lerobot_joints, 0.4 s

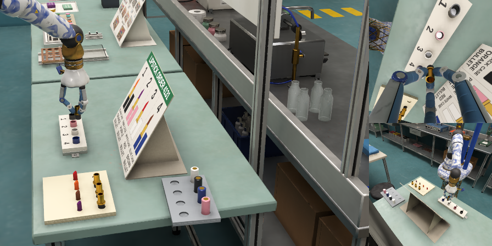R joints -30 35 5 92 -3 53 35, 480 275 122, 0 0 -100, 100 1 0, 12, tips 0 -15 146, 12 7 146, -12 6 146. Torso joints 587. Base. Camera 418 -1474 883, 22 88 -43, 97 -24 0
{"j1.pos": -30.0, "j2.pos": 35.3, "j3.pos": 4.6, "j4.pos": 92.3, "j5.pos": -3.4, "j6.pos": 52.9, "j7.pos": 35.4, "grip.pos": 9, "thumb_x.pos": 0.0, "thumb_y.pos": -14.5, "thumb_z.pos": 146.1, "index_x.pos": 11.9, "index_y.pos": 6.9, "index_z.pos": 146.0, "middle_x.pos": -12.3, "middle_y.pos": 6.5, "middle_z.pos": 146.0, "t1.pos": 587.2, "forward.pos": 0.0, "left.pos": 0.0, "turn_left.pos": 0.0}

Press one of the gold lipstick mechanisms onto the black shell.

{"j1.pos": -39.6, "j2.pos": 43.6, "j3.pos": 5.1, "j4.pos": 75.8, "j5.pos": -3.8, "j6.pos": 60.7, "j7.pos": 44.7, "grip.pos": 0, "thumb_x.pos": 0.0, "thumb_y.pos": -3.7, "thumb_z.pos": 141.0, "index_x.pos": -1.0, "index_y.pos": -1.7, "index_z.pos": 138.1, "middle_x.pos": 1.6, "middle_y.pos": -1.2, "middle_z.pos": 138.1, "t1.pos": 587.2, "forward.pos": -0.2, "left.pos": 0.0, "turn_left.pos": 0.0}
